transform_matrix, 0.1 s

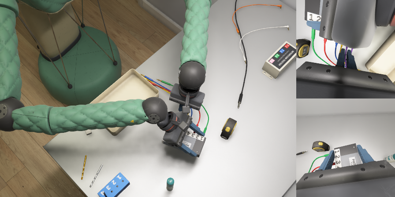R 1029 -261 109, 75 19 -64, 25 -97 0, 70. L 921 -191 99, 5 -20 -98, -96 -27 0, 7. Camera 1190 -681 1289, -30 34 -89, 78 63 -3
right matrix: 0.617 0.250 0.746 1.029 0.159 -0.968 0.192 -0.261 0.771 0.000 -0.637 0.109; gripper: 0.070
left matrix: 0.266 -0.962 0.054 0.921 -0.942 -0.271 -0.198 -0.191 0.205 0.002 -0.979 0.099; gripper: 0.007

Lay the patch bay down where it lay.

right matrix: 0.620 0.251 0.743 1.028 0.160 -0.968 0.194 -0.261 0.768 -0.002 -0.640 0.109; gripper: 0.060
left matrix: 0.266 -0.962 0.055 0.920 -0.942 -0.272 -0.196 -0.189 0.204 0.000 -0.979 0.102; gripper: 0.009
